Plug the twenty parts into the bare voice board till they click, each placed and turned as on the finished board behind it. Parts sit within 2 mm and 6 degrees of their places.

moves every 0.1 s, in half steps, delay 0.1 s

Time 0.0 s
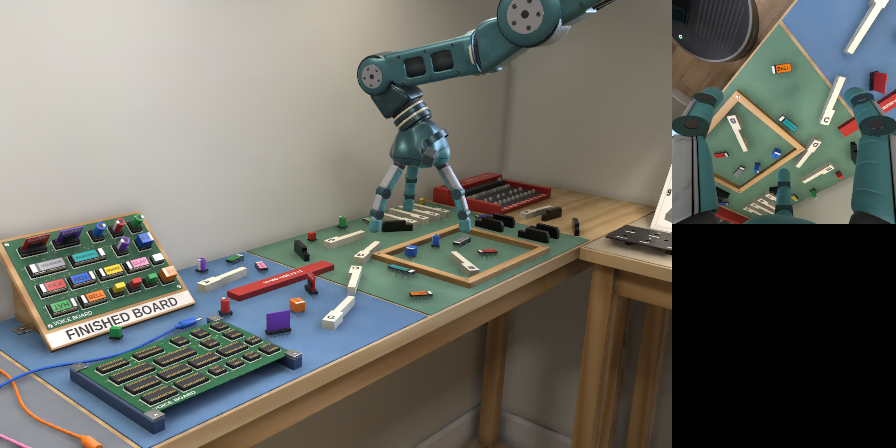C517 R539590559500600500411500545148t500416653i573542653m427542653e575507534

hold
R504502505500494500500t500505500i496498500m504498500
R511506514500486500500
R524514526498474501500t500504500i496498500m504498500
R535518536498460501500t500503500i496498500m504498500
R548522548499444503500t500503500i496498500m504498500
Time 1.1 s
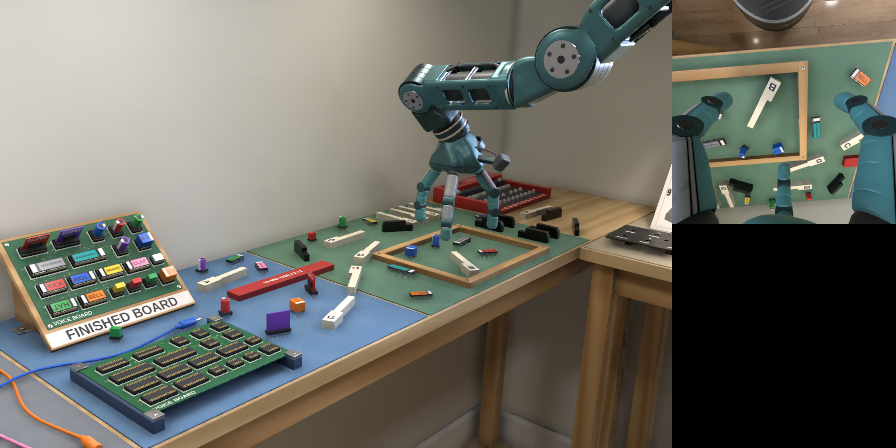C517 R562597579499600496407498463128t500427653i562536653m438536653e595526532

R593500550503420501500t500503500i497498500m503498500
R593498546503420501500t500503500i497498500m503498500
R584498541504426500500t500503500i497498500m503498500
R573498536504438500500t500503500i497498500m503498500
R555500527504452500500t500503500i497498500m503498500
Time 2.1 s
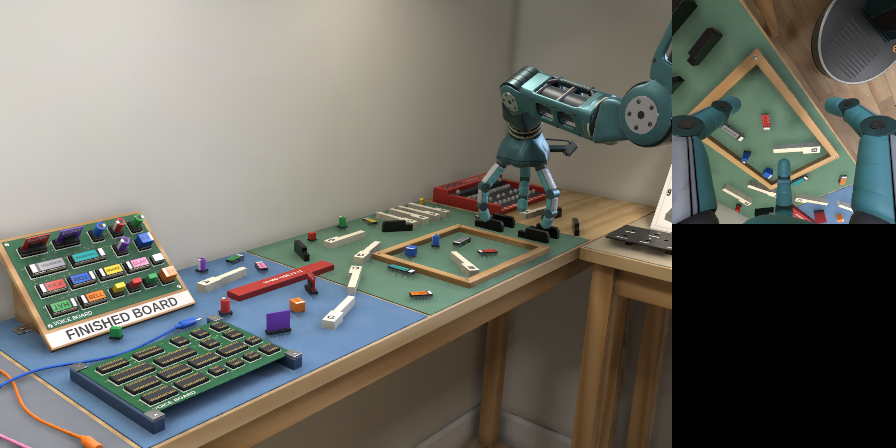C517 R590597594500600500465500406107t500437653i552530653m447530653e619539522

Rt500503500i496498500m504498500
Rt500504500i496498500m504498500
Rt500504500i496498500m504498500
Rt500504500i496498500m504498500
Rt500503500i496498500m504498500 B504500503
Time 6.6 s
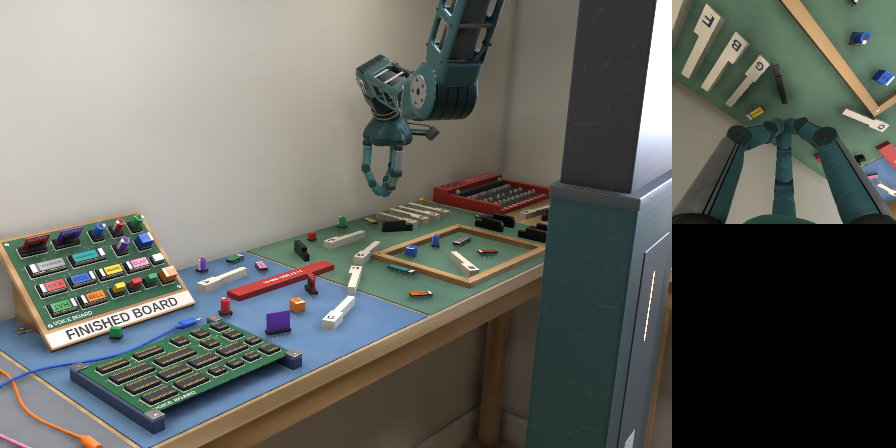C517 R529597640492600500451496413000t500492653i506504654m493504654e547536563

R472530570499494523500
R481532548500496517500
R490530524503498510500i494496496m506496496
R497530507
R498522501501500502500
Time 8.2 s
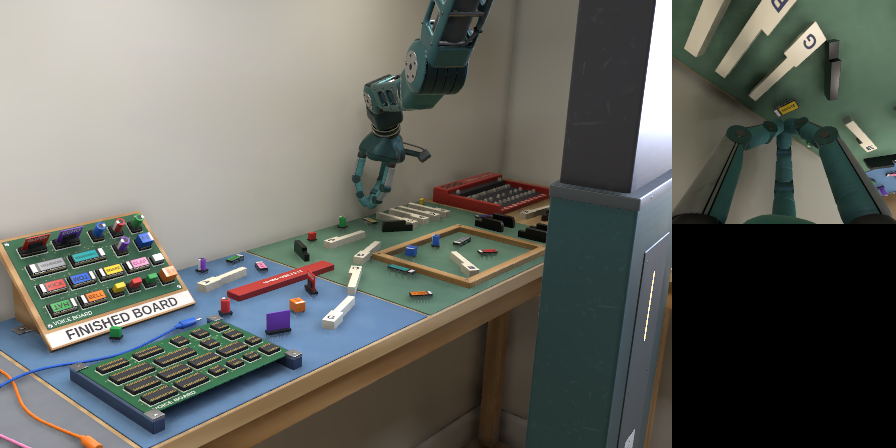C517 R524608651479598499455489411000t500492653i507504653m493504653e546529575

R500530497
R500524500i495497497
R500516500
R497508492
R495508484t500510495i486492492m514492491
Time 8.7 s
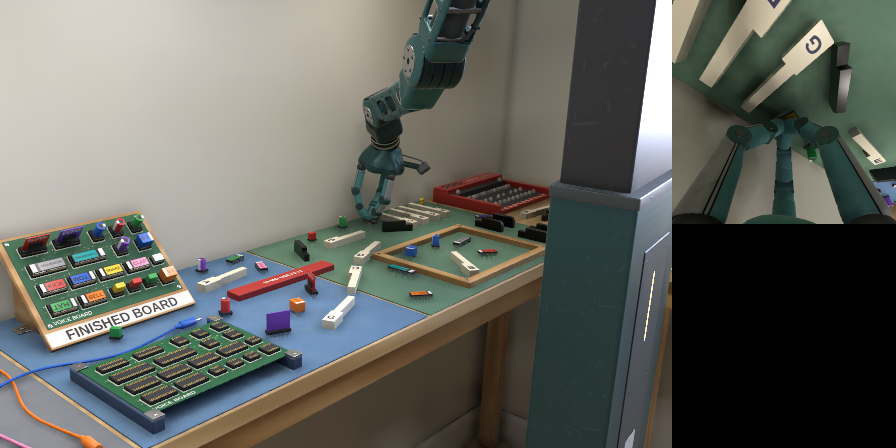C517 R524613650479598499455490411000t500492653i507504653m493504653e545528578

R491508477t500518489i477487483m523487482
R488508469t500521486i472484478m528484477
R485508462
R483506456
R482506454
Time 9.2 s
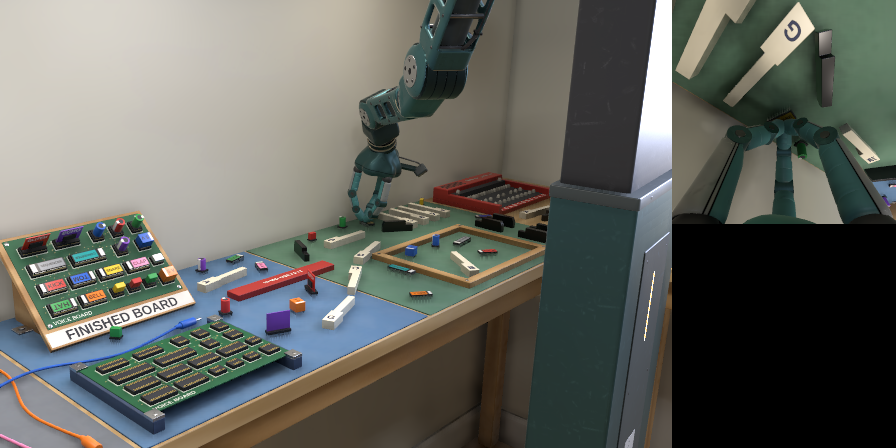C517 R522614644479598500455490411000t500494652i505503652m494503652e545533569

R481506457
R485506462m528484478
R485506466i472484478
R491506474
R494506482
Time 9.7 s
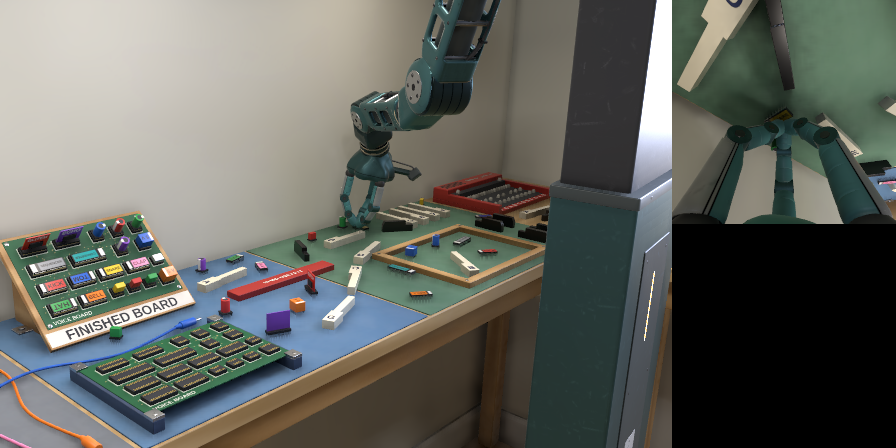C517 R517614635479598500455490411000t500494651i505503652m494503653e546537561

hold
hold
hold
R499490496t500518489i475485480m525485480
R499474496500498500500t500506495i488493490m512493490
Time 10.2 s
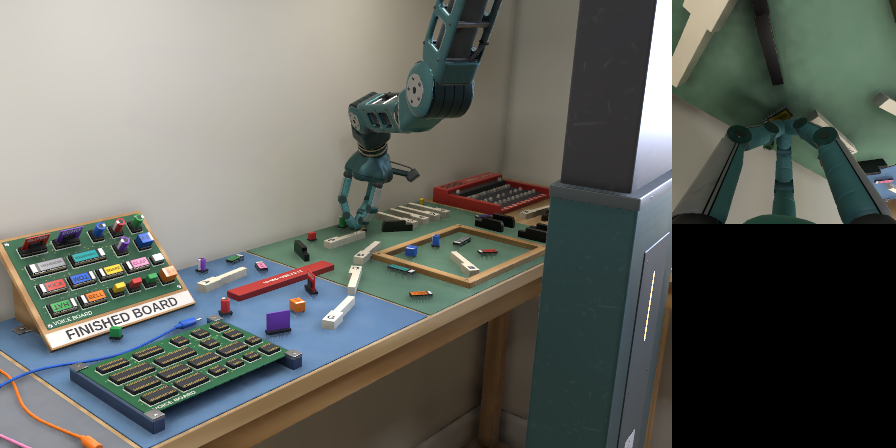C517 R517613634479598499455490411000t500494652i505503653m494503653e546537560

R499450498509492496500t500490500i507504498m493504498
R499434498517484490500t500483501i515509500m485509500
R500430497525474484500
R502438499529470479500
R504456502524476482500
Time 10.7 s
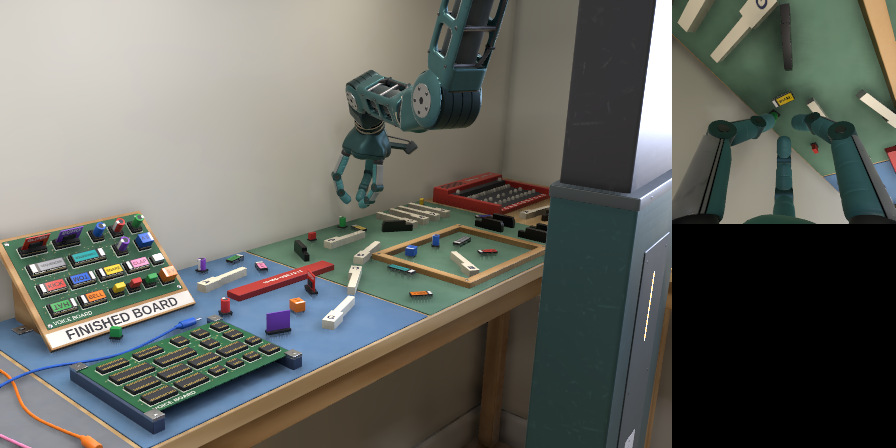C517 R517598634489599513470509405029t500477653i519511652m481511652e548541551

R504476505515484489500
R502492503506492495500
Rt500501500
Rm501500500
R500502500500500500500
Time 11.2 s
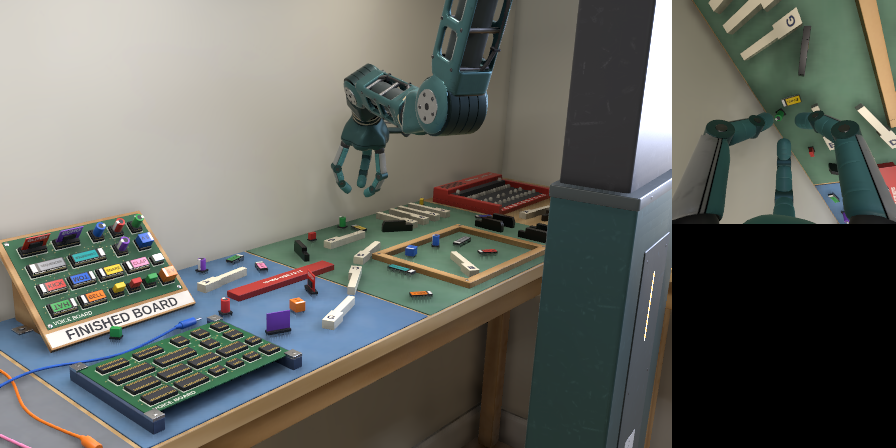C517 R518595635492598519478517404031t500477653i521512653m479512653e549542548

hold
R500500500
Rt500499500
Rt500491503i507504503m492504503
Rt500471505i524514505m475514505
Rt500457503i541524503m459524503
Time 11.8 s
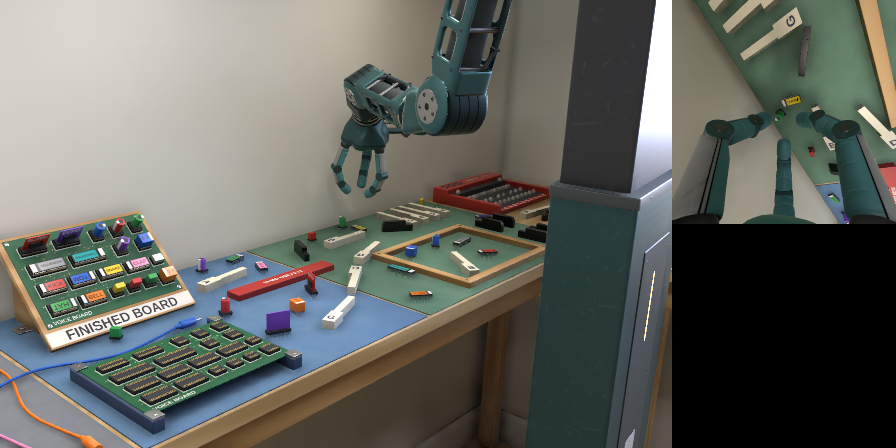C517 R518595635492598519478517404052t500465656i529517656m471517656e549542548

Rt500452497i543525497m457525497
Rt500467494i530517494m470517494
Rt500482495
Rt500494498
hold
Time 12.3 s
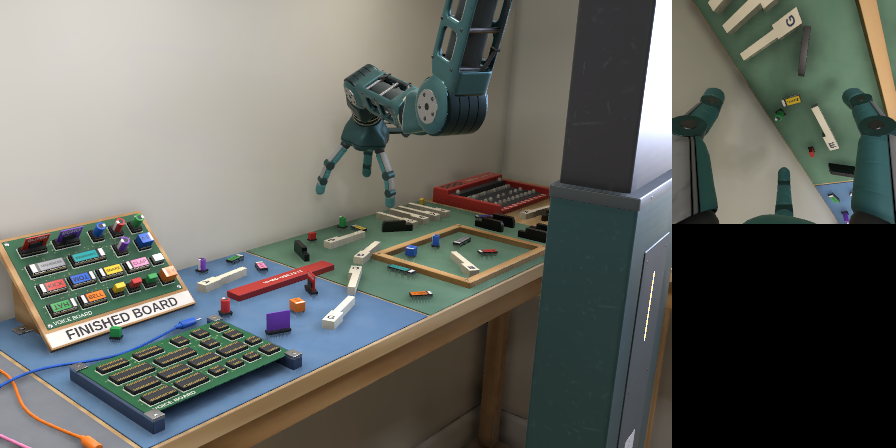C517 R518595635492598519478517404148t500415652i572542653m428542653e549542548

hold
R500498500t500504500i498499500m502499500
R500498500499498498500t500513500i493496500m507496500
R501500502t500513500i489494500m511494500
R504504502497496500500t500510500i490494500m510494500
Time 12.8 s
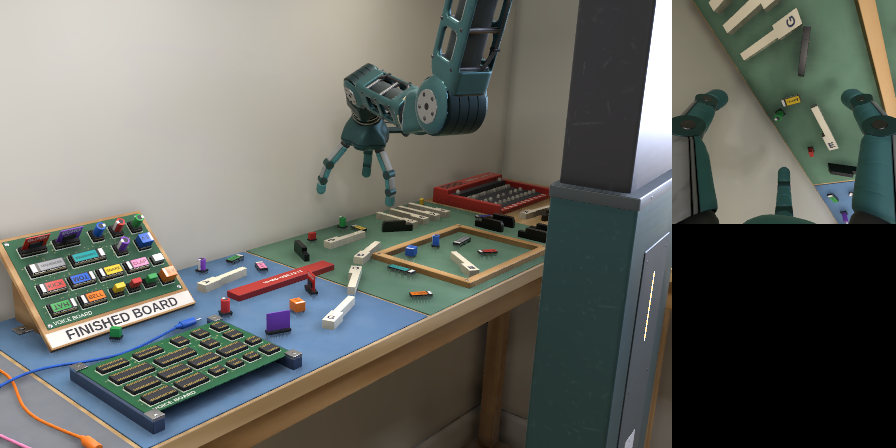C517 R518595635493598518479517404133t500427653i565538653m435538653e549542548

R504508502496494498500t500506500i490494500m510494500
R504512502495492496500t500504500i490494500m510494500
R502516503494490495500t500505500i490494500m510494500
R502518503491486494500t500506500i490494500m510494500
R501522502488484494500t500508500i490494500m510494500
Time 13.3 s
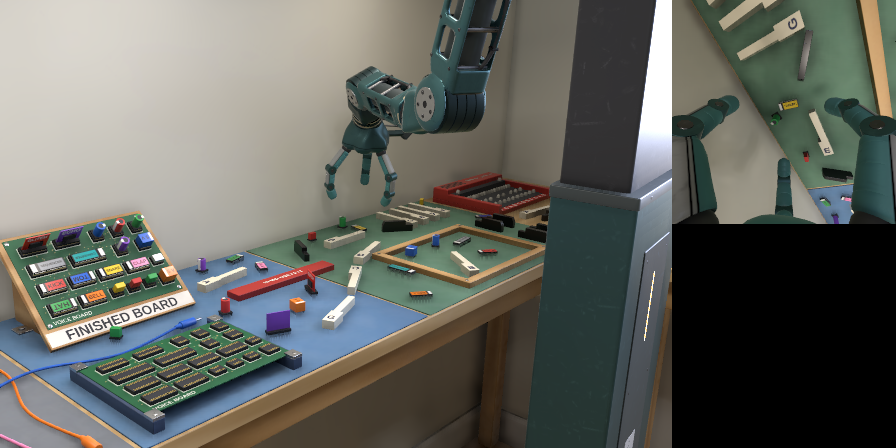C517 R519599635495599513487512402103t500436653i550529653m450529653e548541551

R501526502487482492500t500508500i490494500m510494500
R501528502487482492500t500508500i490494497m510494497
R501530502486482495500t500509500i490494492m510494492
R498532501490486497500t500509500i490494488m510494488
R500532500493492497500t500510498i491495487m509495487
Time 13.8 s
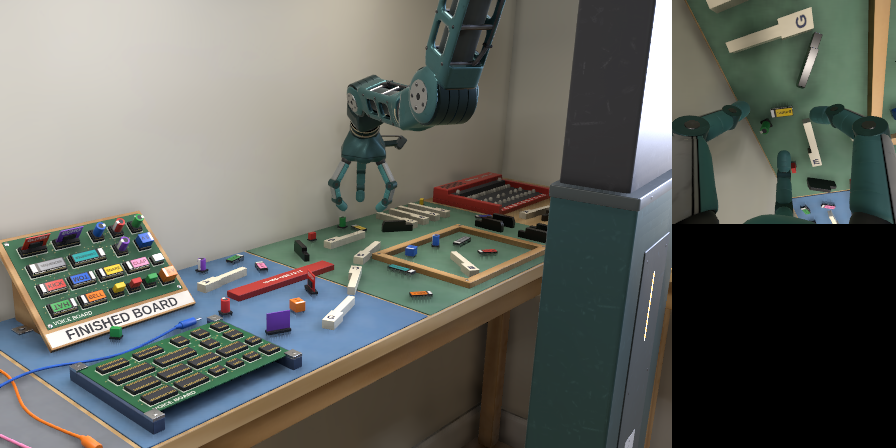C517 R519606635499600501502501400068t500450653i533519645m467519645e547539557

R500530500t500512492i496498493m504498493
R500528500500498500500t500512489i497498496m503498496
R499526498t500511487
R500522500t500509497i495497497m505497497
R500516500t500498502i500500499m500500499
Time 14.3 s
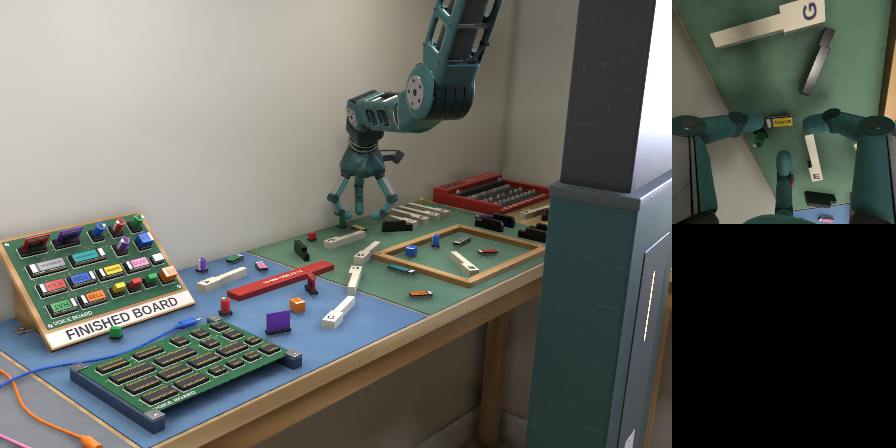C517 R519613635500600500505500400046t500468639i526515636m474515636e546538559

R500514500t500499498i501500500
R500512500t500502497i497498499m503498499
R500508500t500509496i490494495m511494495
Rt500501498i501501501m499501501
hold
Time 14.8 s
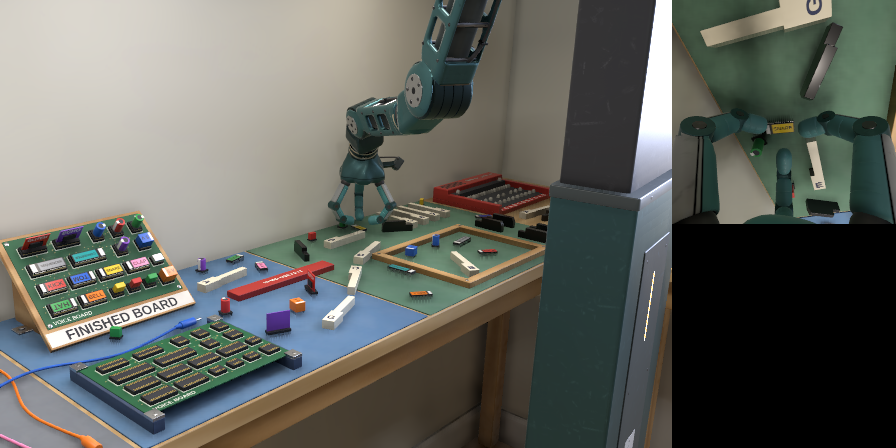C517 R519616635500600500505500400034t500472638i521512633m479512633e545537560

R500500500t500497499
hold
hold
hold
R500500500500508500500
R502502499500516500500
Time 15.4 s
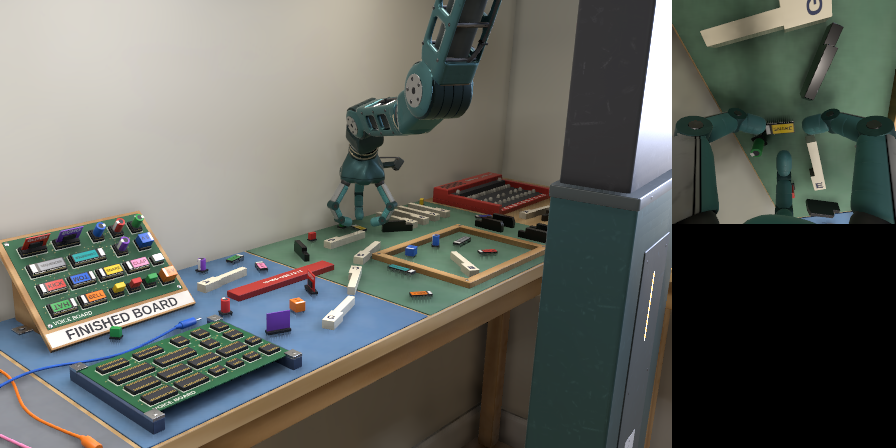C517 R519616635500600500504500400046t500469637i527515637m473516636e545537560

R502502499500524500500
R502502496500528500500
R502502496500532500500
R503504498500534500500
R502502499500532500500
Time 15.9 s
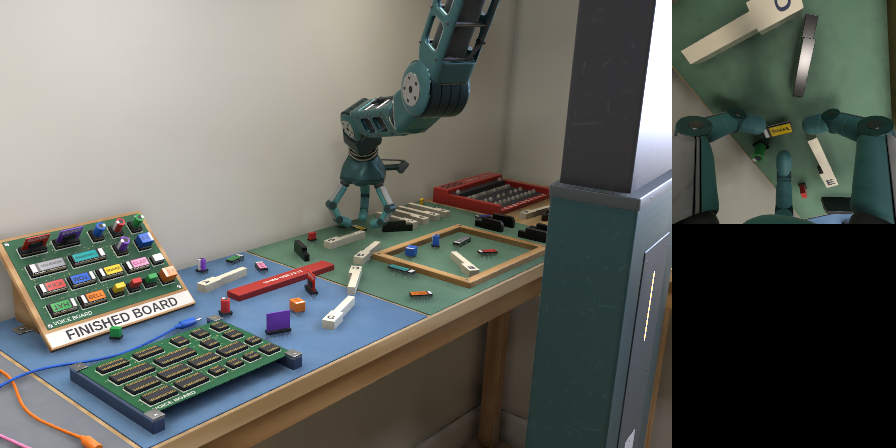C517 R520616634500600500480500402046t500469637i527515637m473516636e543536561

R502502499499526498500
R500502497499518498500
R502502499500512500500
hold
hold
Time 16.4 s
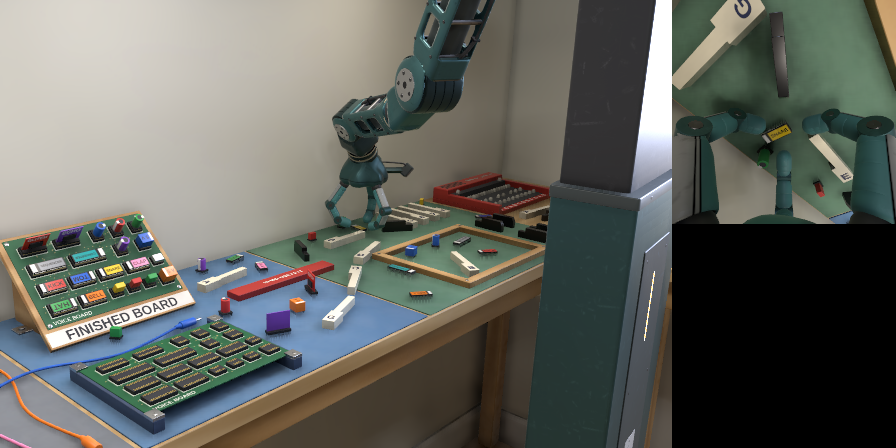C517 R520617634500600500463500407046t500469637i527515637m473516636e542535563

hold
R500506500t500504500i495497500m505497500
R499512498t500510500i490494500m510494500
R499514498t500511500i489494500m510494500
R500512500t500511500i494496500m509495500
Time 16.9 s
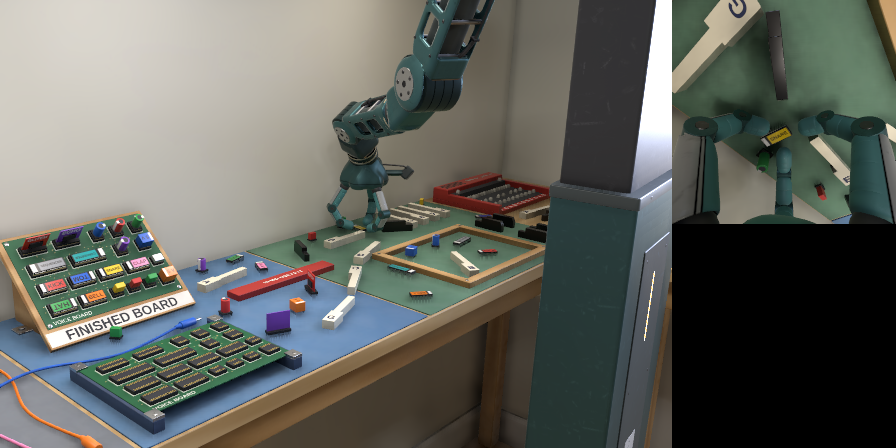C517 R520619634500600500463500407028t500478637i519511637m481511637e541535564

Rt500504500i495497500m505497500
hold
Rt500497499i499499499m501499499
Rt500500498i498499497m503498497
Rt500502498i496498497m505497497
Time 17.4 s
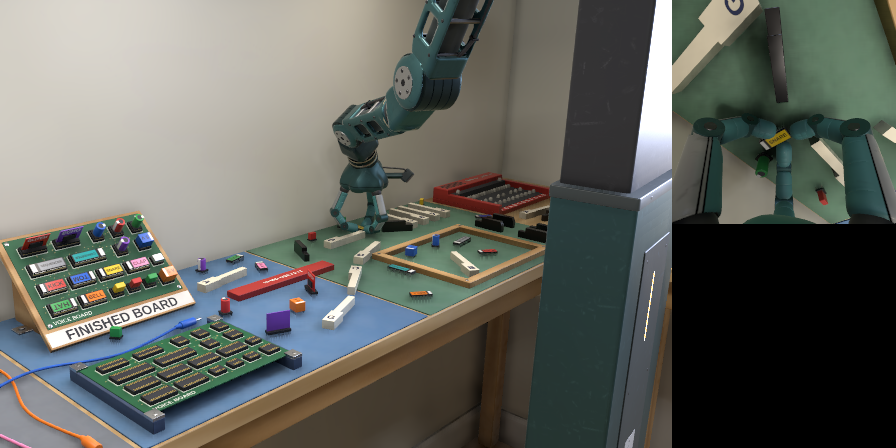C517 R520620634500600500463500407019t500481636i514508636m486508636e541535564

Rt500503499
Ri498499500
hold
hold
R500496500m503498498
R500488500
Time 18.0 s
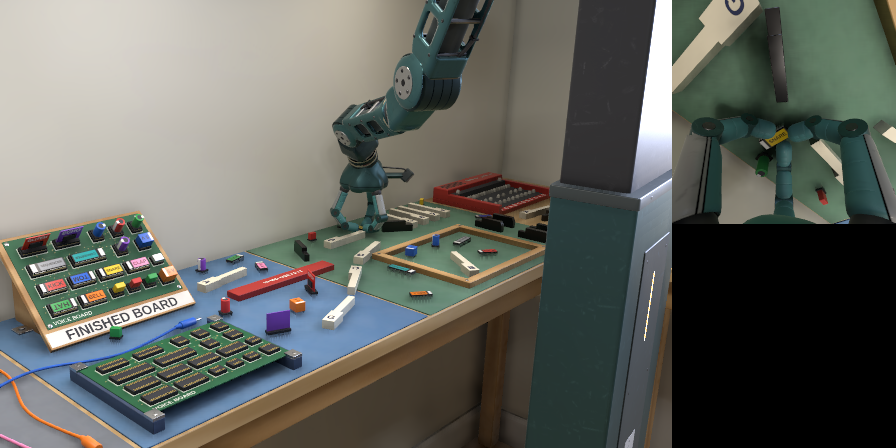C517 R520620634500600500463500407016t500481636i512507635m486508636e541535564

R500472500
R498456497
R494444482500496500500
R487442462500490500500
R475450424499480498500
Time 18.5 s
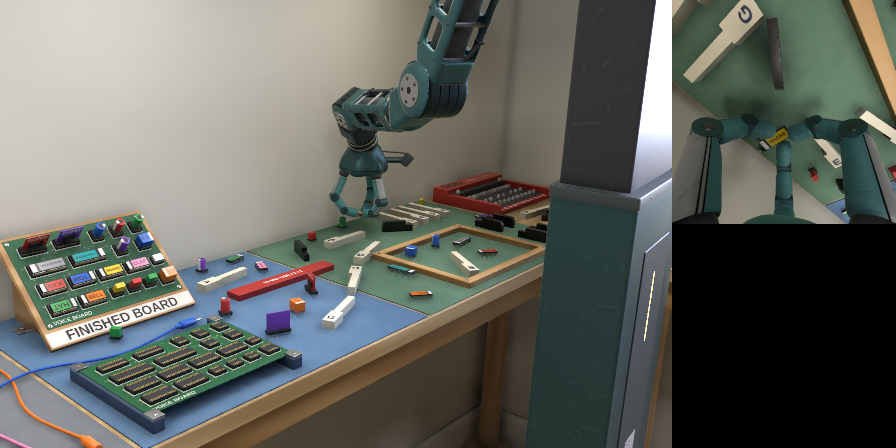C517 R519610632500600500464500407016t500481636i512507635m486508636e543537560

R461460392499472498500
R456474371500468500500
R456486367500466500500
R454496365497462500500
R453502366497460500500
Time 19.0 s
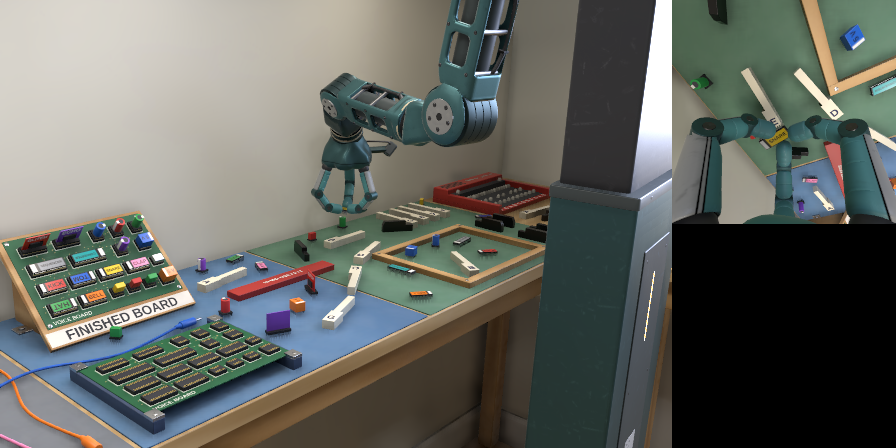C517 R508602600501600501493501400016t500481636i512507635m486508636e553544535

R454504365498458501500
R454502365498456501500
R453502366498456501500
R452502365498454501500
R453502366497454500500
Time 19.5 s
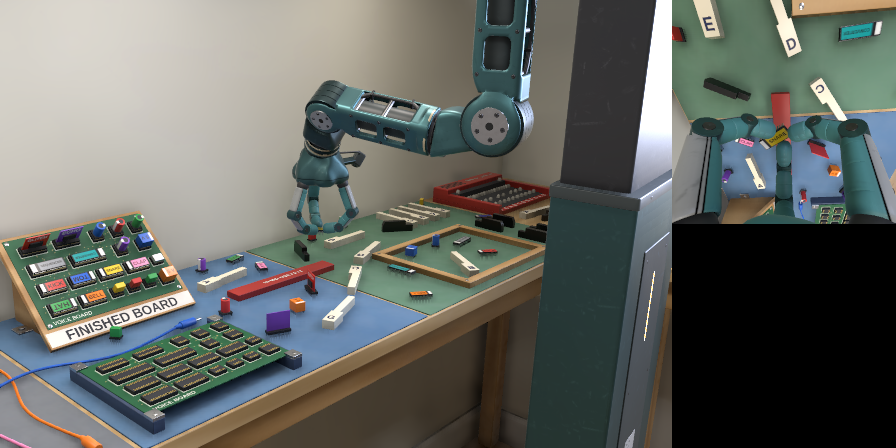C517 R497602566500600501531501405016t500481636i512507635m486508636e564545527

R453502366497454500500
R453502366498454501500
R453502366497454502500
R452502365496454501500
R452502365497456500500
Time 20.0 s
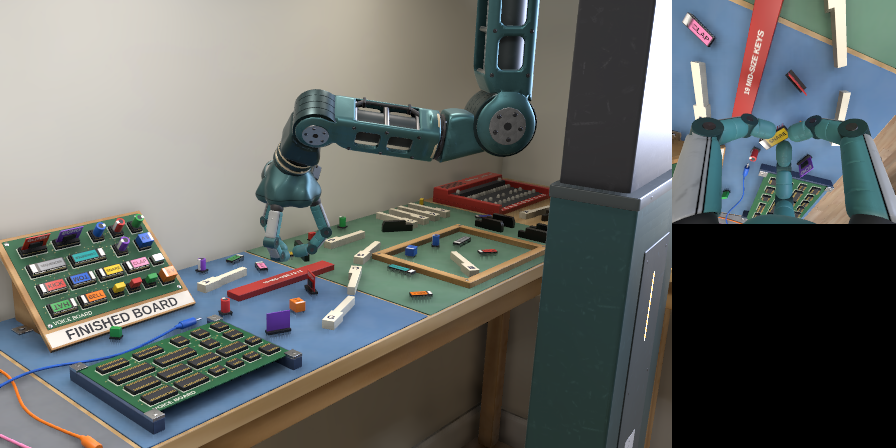C517 R485602532500600501566500425016t500481636i512507635m486508636e562545529

R452502365497458500500
R453502364497460500500
R452502362498460501500
R453504364498462501500
R454512368497466500500
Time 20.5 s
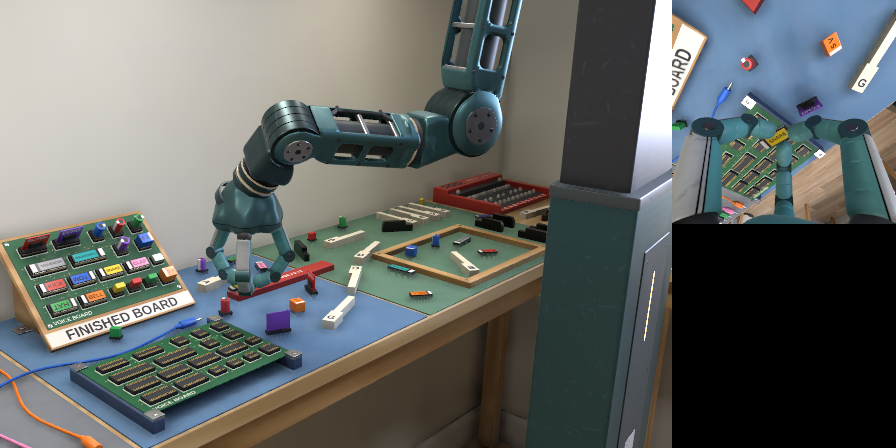C517 R473602497500600501588500453016t500481636i512507635m486508636e546543521

R457522378497472500500
R468530407498478501500
R481534442498486501500
R490532473498492501500
R496528488
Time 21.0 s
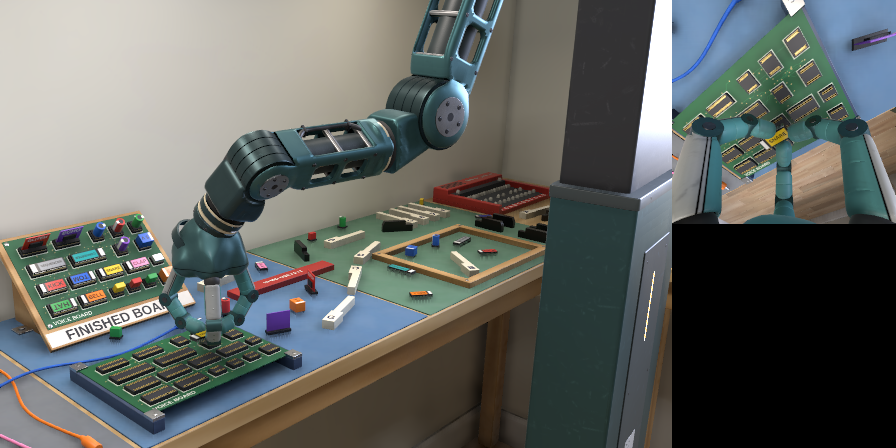C517 R466610477501600501595500469016t500481636i512507635m486508636e535539510

R499518498m502498499
R500508500i500499500m502498499
Rm502498499
R500502500m502498498
Rt500502499m503497498
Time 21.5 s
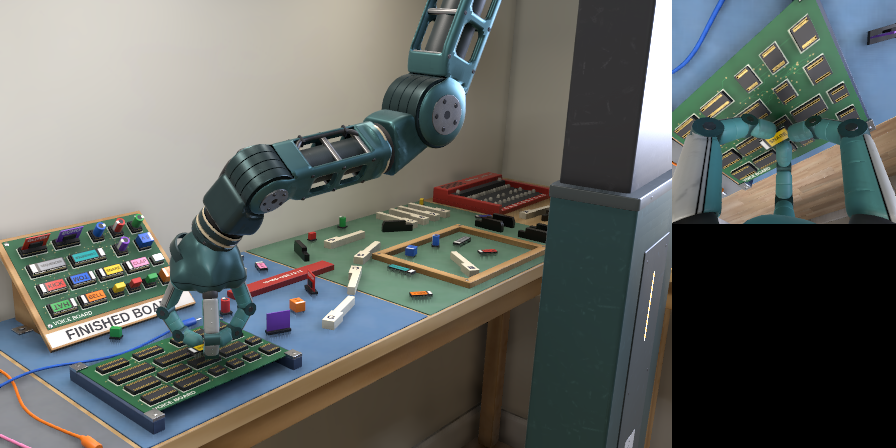C517 R466612476500600500595500469016t500481636i512507635m486508637e534539509

hold
hold
R501504502502498496500
R502508503504496492500
R503510500504496492500
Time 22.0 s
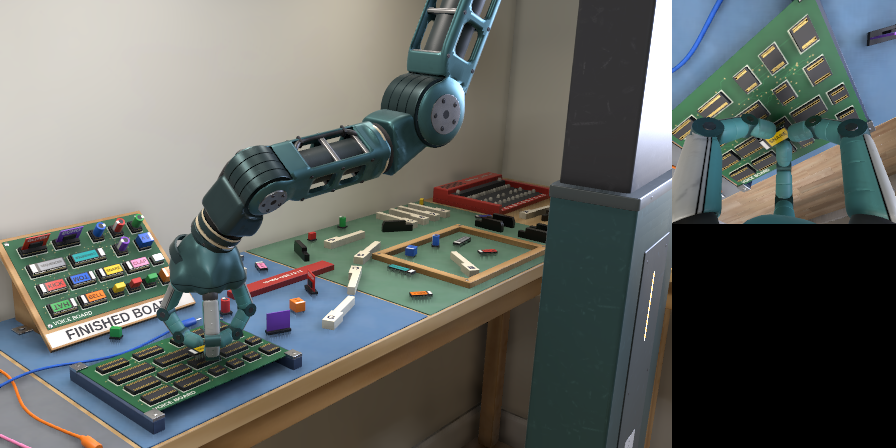C517 R466613477503600502596498470016t500481636i512507635m486508637e533538508

R500508497m503497498
R500506497m503497498
Rm503497498
R501502502t500503498m503497497
Rm503497497
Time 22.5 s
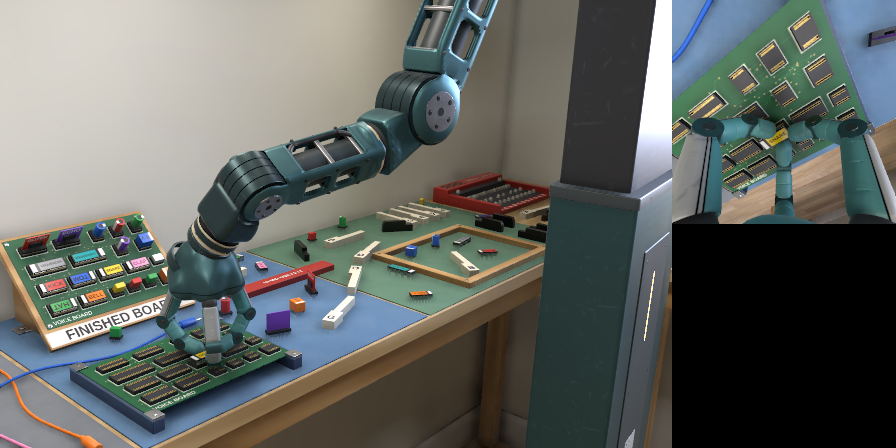C517 R466614476504600502596497471016t500481636i512507635m486508637e532537508

Ri499499499m503497497
Rm503497497
Rt500502499m503498498
Rt500501500i499500500m501499500
Rt500499500i501500500m499500500
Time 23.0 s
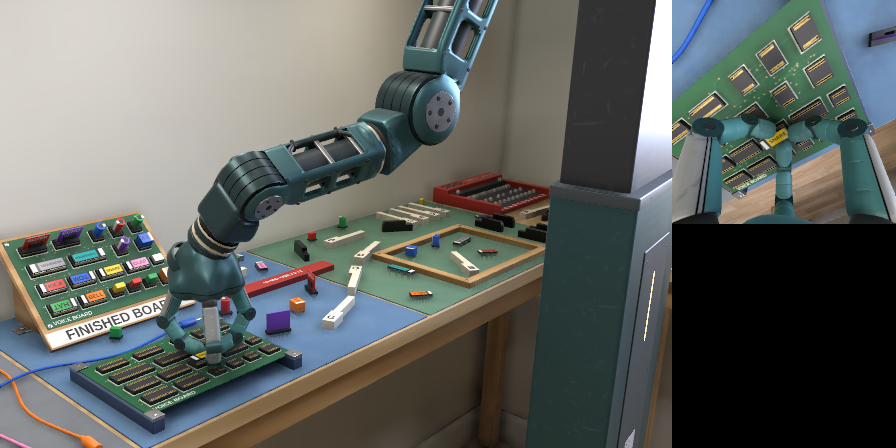C517 R466614476504600502596497471016t500481636i512507635m486508637e532537508

Rt500498500i502501500m499501500
Rt500497500m498501500
Rt500497500i506503501m495503500
Rt500499500
hold
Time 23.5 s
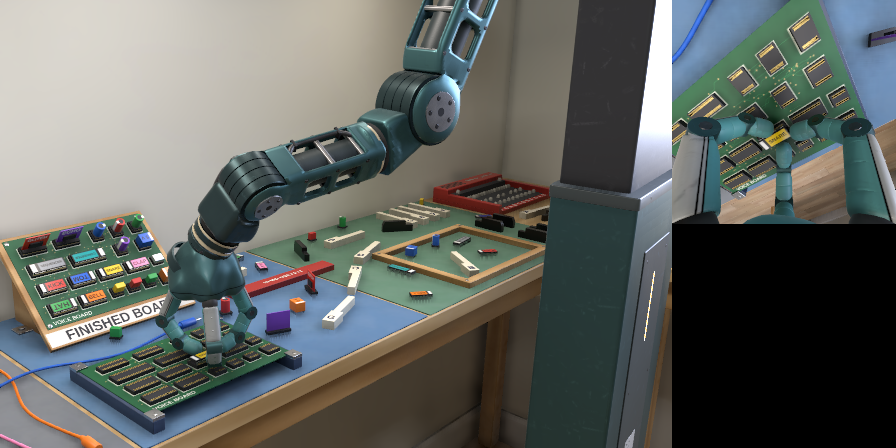C517 R467614476504600502596497471024t500478636i516509635m483510637e532537508

Ri502501501
R500494500
R500488500
R500490500
hold
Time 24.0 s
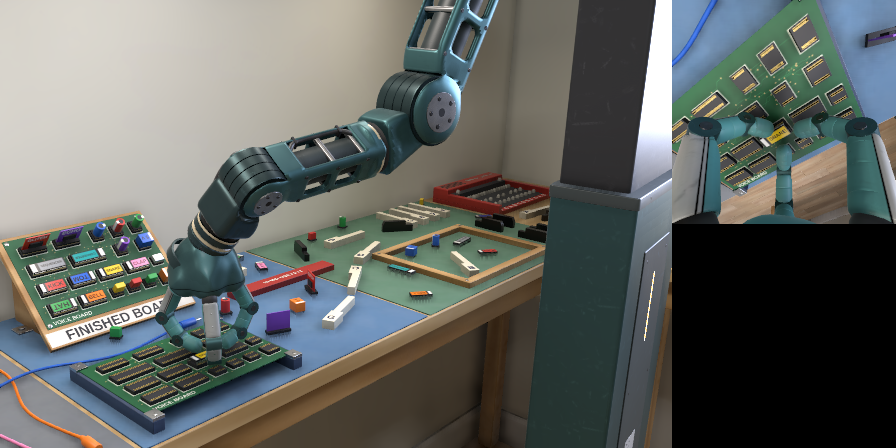C517 R467613476504600502596497471027t500478636i518511636m481511637e532538508

hold
R496500498498500501500t500503500i498499500m503498500
R494500495498500504500t500506500i496498500m505497500
R493500493498500504500i496497500
R493500493498500504500t500504500i496497500m505497500
R494500495498500504500t500504500i496497500m505497500
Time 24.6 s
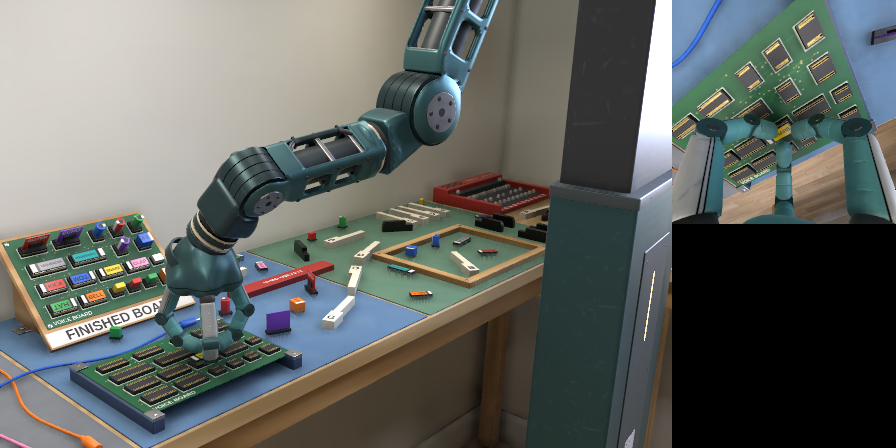C517 R465613475502600501596498471017t500483636i515508637m485508637e532538508

R494502495498500504500t500504500i496497500m505497500
R496506498t500504500i496497500m505497500
R499508498t500504500i495497500m505497500
R503512500t500504500m505497500
R505520504t500505500i496498500m505497500
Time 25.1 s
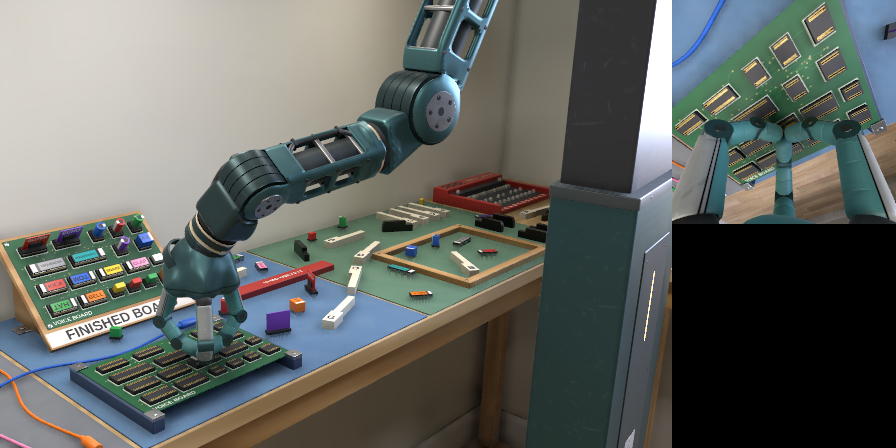C517 R464613474500600500596500471002t500490636i508504636m492504637e531537507

R506528505t500504500i496498500
R507534507t500502500i498499500m501499499
R509536509t500503498i496497497m506497496
R509534509t500507496i491495494m510494493
R505516506t500509494i488493491m513492490
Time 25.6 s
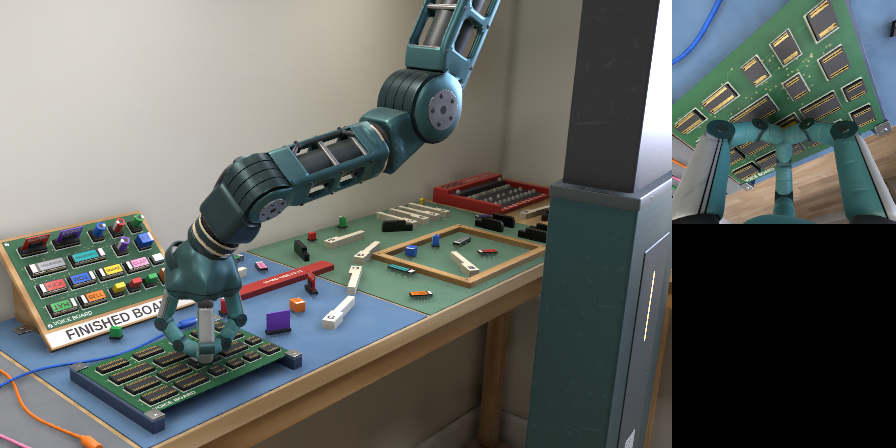C517 R464614474498600499596502472000t500492634i506504634m493504634e531537507

R502500506
R499496506t500508495m513493491
hold
hold
hold
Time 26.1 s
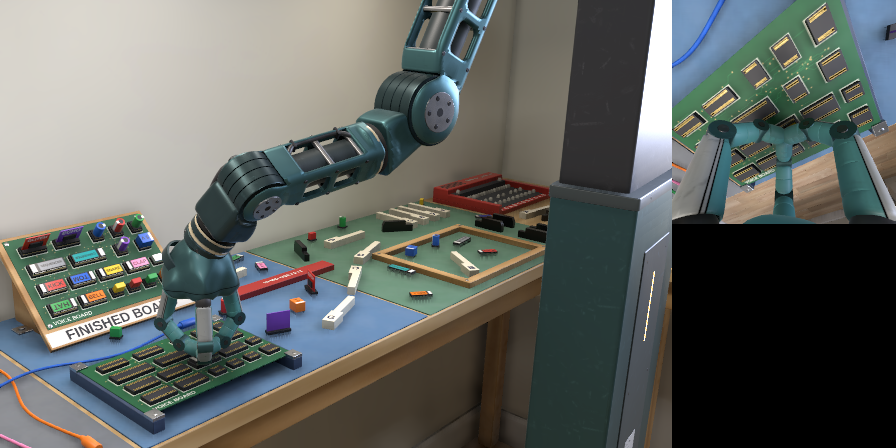C517 R464614475500600500596500471000t500493635i506503635m494504635e532537507

R500494500t500509493i487492489m514492488
R500488500t500511492i485492488m516491487
R501482502500502500500i485491487m516491486
R502488503
Rt500511491
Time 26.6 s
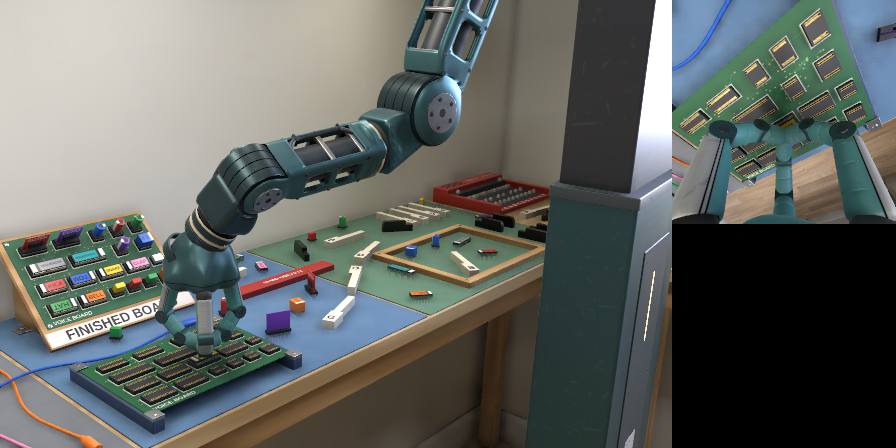C517 R464611475500600500596500470000t500493635i506503635m494503636e533538508

Rt500509493i487493489m514492489
Rt500505496i492496494m509495494
R500496500t500501499i498499498m503498498
R501484504500504500500t500499500i499499499m502499499
R504468512500508500500t500500499
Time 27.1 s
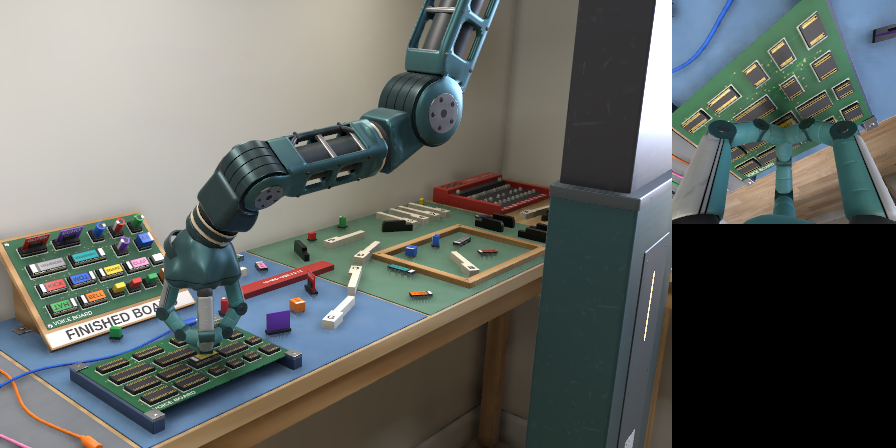C517 R464610475500600500595500470000t500492636i507504636m494504636e533538509

R514448529500514500500
R526432553500522500500
R537428579500530500500m502499498
R547432599500534500500
R555442611502538499500
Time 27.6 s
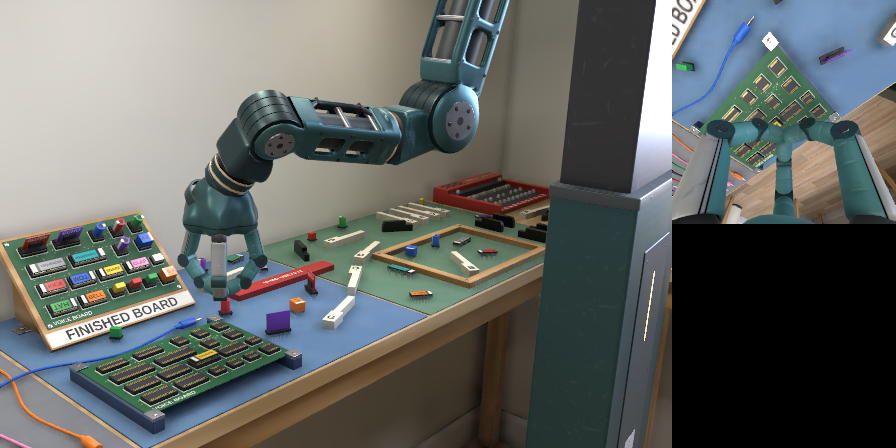C517 R471594490499600499587500451000t500491636i507504636m493504636e543542517

R557450617502540499500t500502499
R558460618500544497500
R561466619500546497500
R561470619502546499500
R562476620502548499500
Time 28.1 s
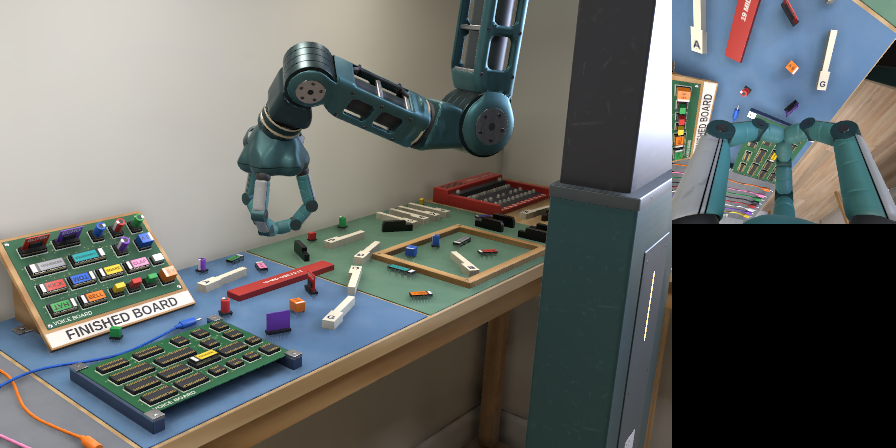C517 R486583520499600499562500422000t500491636i507504636m493504636e557545528

R562480620502550499500
R564484619502550499500
R566486618503552498500
R568490618503552498500
R570494617502554499500
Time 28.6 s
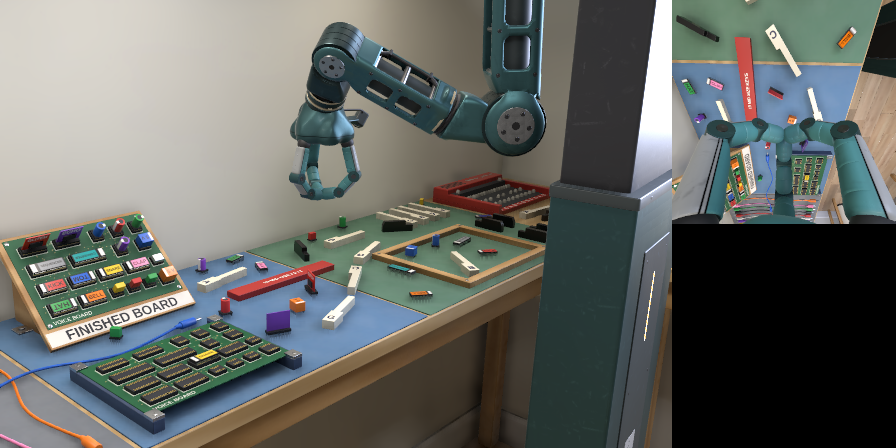C517 R501579547500600499527499404000t500491636i507504636m493504636e567544528

R570496617502554499500
R572500616503554498500
R572500616503554498500
R575500614502556499500
R578500614502556499500
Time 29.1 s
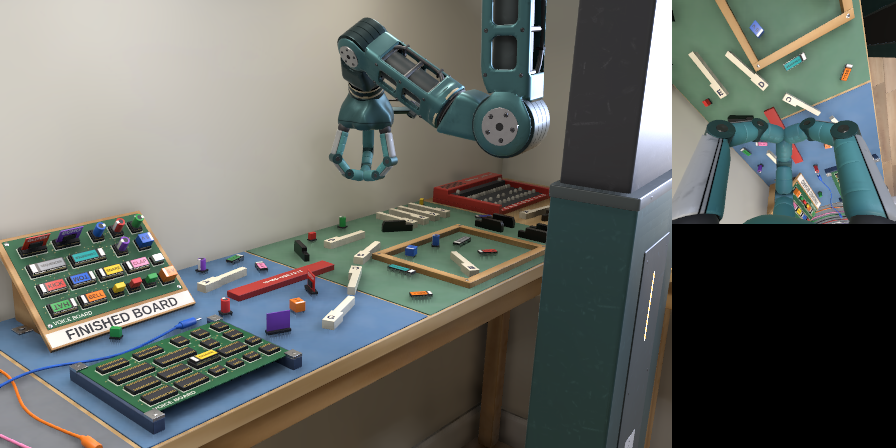C517 R521578579499600499475498403000t500491636i507504636m493504636e565544524

R578502614503554498500
R579502613503554498500
R581500612503552498500
R584500612502552499500
R585500611500552497500m503498498
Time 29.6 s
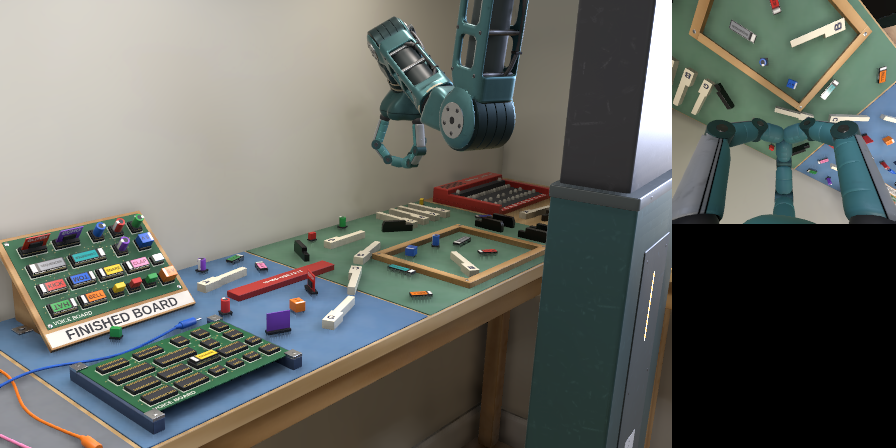C517 R541578607499600499434499425000t500491636i507504636m493504636e555544538

R587500610500550497500
R587500607500548497500
R587500607502546499500
R590500608503546498500
R592500606503542498500
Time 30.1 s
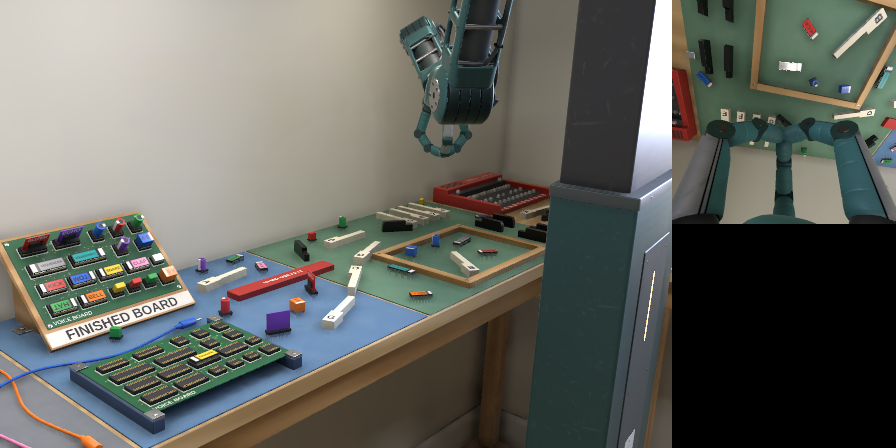C517 R563578634499600499409499459000t500491636i507504636m493504636e555537564

R591500605502540499500
R584498599502536499500
R575498587502530499500
R563500570502522499500
R546502550502516499500
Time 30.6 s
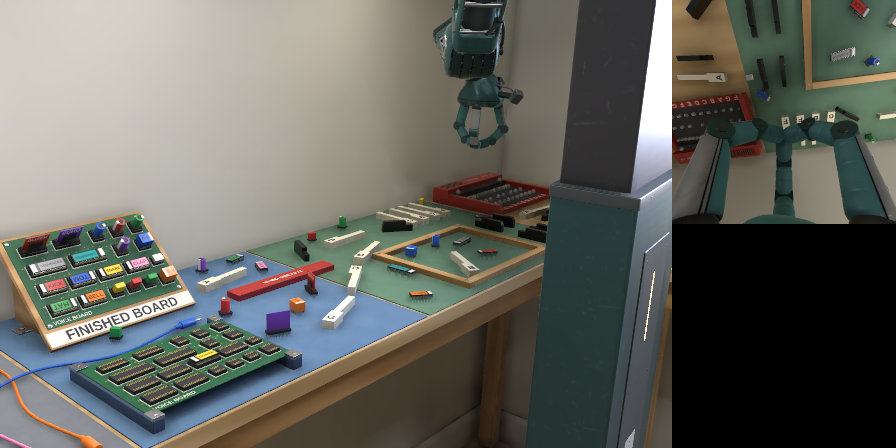C517 R582578656499600500401499485000t500491636i507504636m493504636e561523585

R529502533502510499500
R515500517
R505500506502502499500
R501500502
hold
